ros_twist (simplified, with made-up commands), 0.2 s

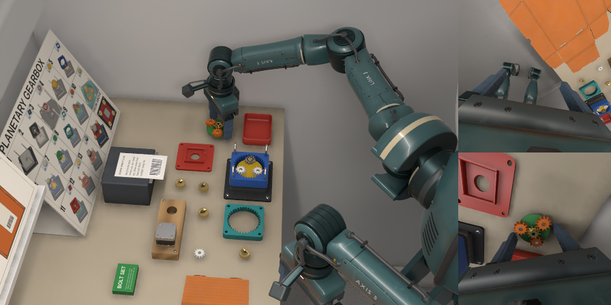R 172 -722 24, 0 0 -100, -12 -99 0, 74. L 410 -73 246, 0 0 -100, 0 -100 0, 110. Base. Camera 877 372 1268, -39 -58 -72, -84 54 2

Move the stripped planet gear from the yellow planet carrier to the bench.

right_twist: {linear: {x: 0.003, y: 0.011, z: 0.118}, angular: {x: 0.00, y: 0.00, z: 0.04}}
right_gripper: {position: 0.074}
left_twist: {linear: {x: 0.000, y: 0.000, z: 0.000}, angular: {x: 0.00, y: 0.00, z: 0.00}}
left_gripper: {position: 0.110}
cmd_vel: {linear: {x: 0.000, y: 0.000}, angular: {z: 0.00}}
